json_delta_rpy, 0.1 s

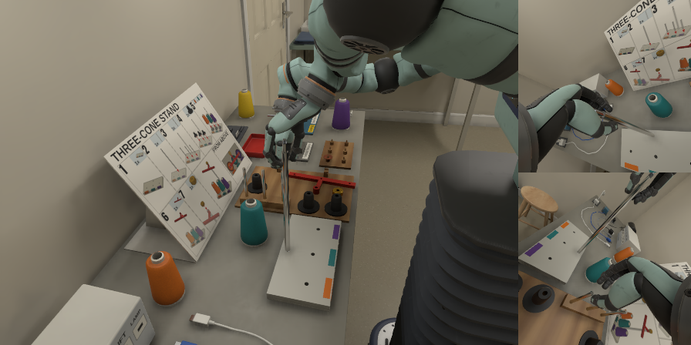R 506 -51 146, 0 1 -100, 24 97 1, 20, tips 12 23 104, 20 55 105, 6 56 105. L 457 108 259, 0 -1 -100, -78 -62 1, 17, tips 12 -25 104, 20 -54 105, 5 -54 105. Base. Camera 325 627 587, 28 -78 -55, -95 -29 -7

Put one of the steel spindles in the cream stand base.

{"right": {"position": {"x": 0.0, "y": -0.5, "z": 0.0}}, "left": {"position": {"x": 0.1, "y": -0.5, "z": 0.0}, "rotation": {"roll": 0.1, "pitch": 0.0, "yaw": 1.3}}}
